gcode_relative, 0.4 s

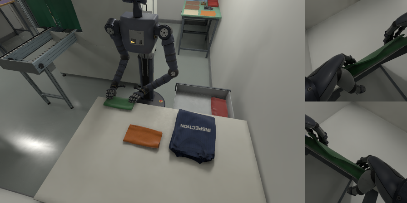R 473 -143 803, 88 26 -39, 38 11 92, 74, tips 15 3 125, 21 91 125, 4 91 125, -13 92 122, -27 88 109. L 469 33 802, 89 -22 -39, -38 9 -92, 75, tips 15 -2 125, 21 -92 125, 4 -92 126, -12 -92 122, -27 -88 110. Base. Camera 1228 420 1767, -64 -17 -75, -25 97 -1

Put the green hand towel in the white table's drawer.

T1 G91 G1 X-1.6 Y-0.2 Z4.9 A0.0 B0.0 C0.0 S59.5
T1 M100 (thumb) 0.0 4.4 0.0
T1 M100 (index) -0.1 -5.6 0.0
T1 M100 (middle) 0.0 -5.9 0.0
T1 M100 (ring) 0.0 -6.0 0.0
T1 M100 (little) 0.1 -4.4 0.1
T2 G91 G1 X-1.5 Y-0.5 Z6.0 A0.0 B0.0 C0.0 S60.8
T2 M100 (thumb) 0.0 -4.4 0.0
T2 M100 (index) -0.1 5.7 0.0
T2 M100 (middle) 0.0 6.7 0.0
T2 M100 (ring) 0.1 5.7 0.0
T2 M100 (little) 0.1 4.6 -0.2
